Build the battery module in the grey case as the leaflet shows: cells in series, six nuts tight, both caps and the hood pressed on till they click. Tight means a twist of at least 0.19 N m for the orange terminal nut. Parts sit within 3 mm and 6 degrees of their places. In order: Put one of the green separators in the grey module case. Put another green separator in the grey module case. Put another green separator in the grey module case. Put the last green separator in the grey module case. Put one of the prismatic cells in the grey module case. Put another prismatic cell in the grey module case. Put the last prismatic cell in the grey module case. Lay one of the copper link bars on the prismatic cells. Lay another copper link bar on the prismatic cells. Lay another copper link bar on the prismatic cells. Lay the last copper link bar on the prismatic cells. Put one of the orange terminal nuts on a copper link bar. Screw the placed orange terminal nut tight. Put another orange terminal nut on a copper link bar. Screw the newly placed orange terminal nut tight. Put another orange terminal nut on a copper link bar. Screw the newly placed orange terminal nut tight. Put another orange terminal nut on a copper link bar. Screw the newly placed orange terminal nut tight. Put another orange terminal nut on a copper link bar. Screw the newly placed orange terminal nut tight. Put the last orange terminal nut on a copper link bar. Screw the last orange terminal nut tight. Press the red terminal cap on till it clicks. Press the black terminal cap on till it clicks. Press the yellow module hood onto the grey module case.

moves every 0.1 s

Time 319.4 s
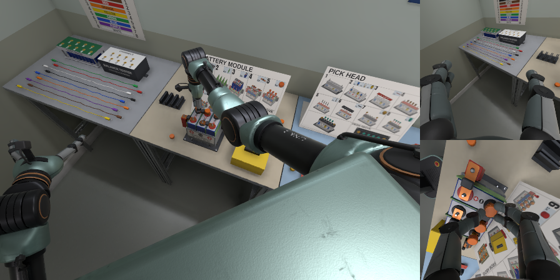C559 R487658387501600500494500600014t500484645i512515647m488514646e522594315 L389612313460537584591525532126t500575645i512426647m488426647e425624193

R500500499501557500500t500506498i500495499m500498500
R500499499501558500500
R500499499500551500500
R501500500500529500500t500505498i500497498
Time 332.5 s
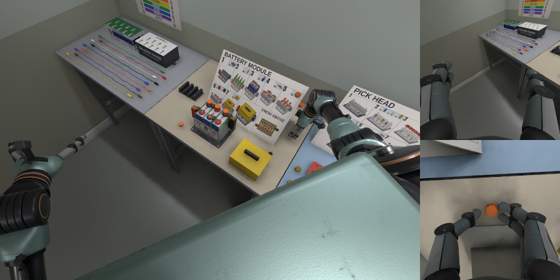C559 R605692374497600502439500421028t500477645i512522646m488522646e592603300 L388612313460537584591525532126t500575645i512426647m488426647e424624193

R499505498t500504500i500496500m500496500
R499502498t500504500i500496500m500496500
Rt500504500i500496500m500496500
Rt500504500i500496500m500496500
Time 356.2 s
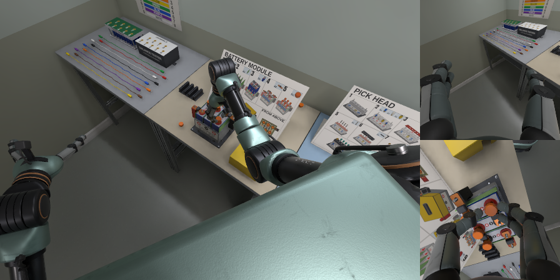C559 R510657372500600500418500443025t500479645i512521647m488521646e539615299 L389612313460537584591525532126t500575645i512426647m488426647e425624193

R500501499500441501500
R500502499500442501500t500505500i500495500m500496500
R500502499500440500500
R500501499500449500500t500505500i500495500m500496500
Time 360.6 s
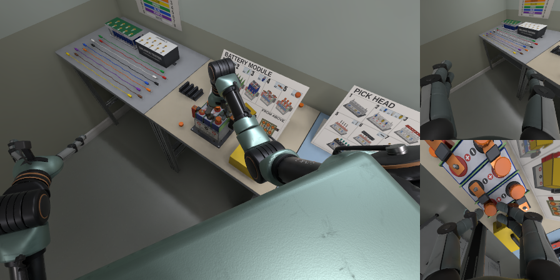C559 R509657371500600500591500540023t500479645i512519646m488519646e539615299 L389612313460537584591525532126t500575645i512426647m488426647e425624193

R501499499500441500500m500501501
R501498499500441500500i500501500m500501500
R501499498500442501500
R501499499500440501500
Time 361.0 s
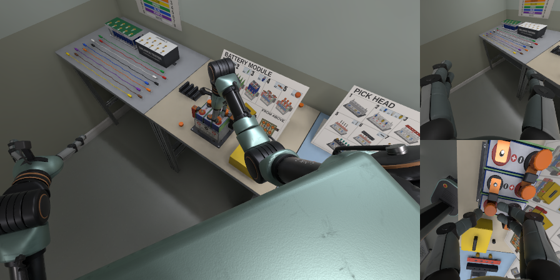C559 R509657371500600500530500595025t500478645i512520646m488520647e539615299 L389612313460537584591525532126t500575645i512426647m488426647e425624193

R502499499500440500500
R502499499500441500500
R501499499500442500500
R501499500500441500500
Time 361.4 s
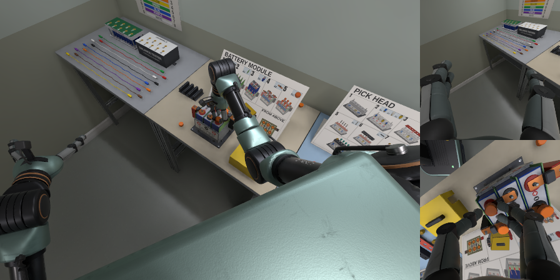C559 R510657371500600500448500585025t500478645i512521646m488521646e539615299 L389612313460537584591525532126t500575645i512426647m488426647e425624193

R501499500500441500500
R501499500500440500500
R501499500500441500500
R501499500500441500500
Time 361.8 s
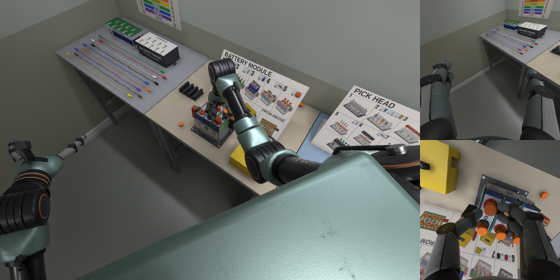C559 R510657371501600500401501517025t500478645i512521646m488521646e539615299 L389612313460537584591525532126t500575645i512426647m488426647e425624193

R501499500500441501500
R500499499500442501500
R500499499500440500500
R500500499500440500500
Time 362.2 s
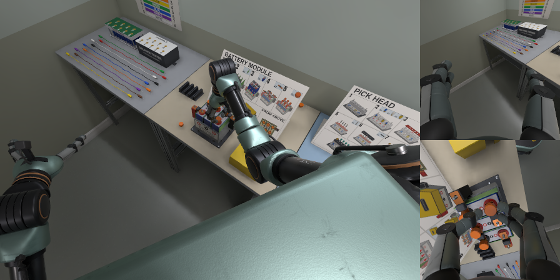C559 R510657372500600500422500437025t500478645i512521646m488521646e539615299 L388612313460537584591525532126t500575645i512426647m488426647e425624193

R500502500500440500500t500501500i500499500m500499500
R500502500500440500500t500505500i500496500m500495500
R500501499500441500500
R500500499501456500500t500505500i500496500m500495500
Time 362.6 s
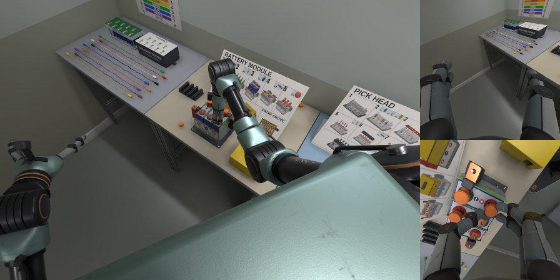C559 R509658372500600500496500400019t500482645i512518646m488517647e539615299 L389612313460537584591525532126t500575645i512426647m488426647e425624193

R501500499501478500500t500505500i500495500m500495500
R501499499500494500500t500499500m500501500
Rt500503499i500498499m500498499
R501500499t500507497i500497498m500495498
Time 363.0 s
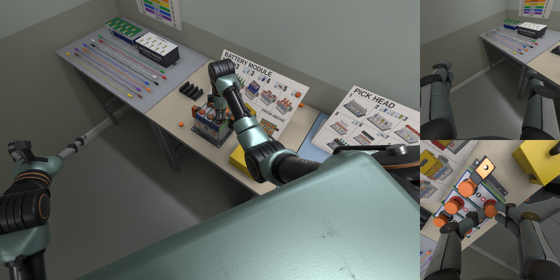C559 R509658372500600500516500401017t500482646i512516647m488516647e539615299 L389612313460537584591525532126t500575645i512426647m488426647e425624193

R501500499500515500500t500508497
R501500499500536500500i500496498
R501500499500552500500i500496499m500495498
R502500498500556500500t500505499i500498500m500496499
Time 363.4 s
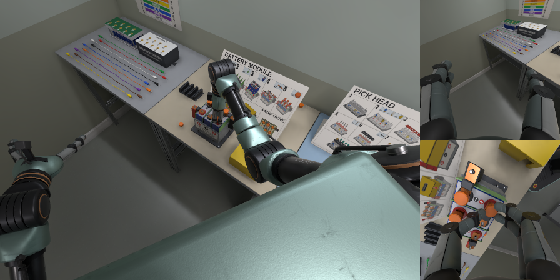C559 R510658372500600500474500404014t500484645i512515646m488515646e539615299 L388612313460537584591525532126t500575645i512426647m488426647e425624193

R501499498500557500500
R501500498500557500500
R501500498500557500500t500505498
R501500498500557500500i500497499
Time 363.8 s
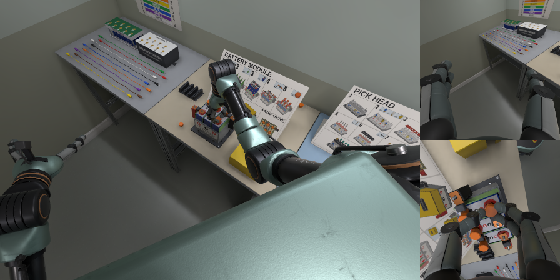C559 R510658372500600500411500454015t500484646i512516646m488515646e539615299 L388612313460537584591525532126t500575645i512426647m488426647e425624193

R501500498500556500500
R500500498500557500500
R500500498500556500500
R500500499500557500500
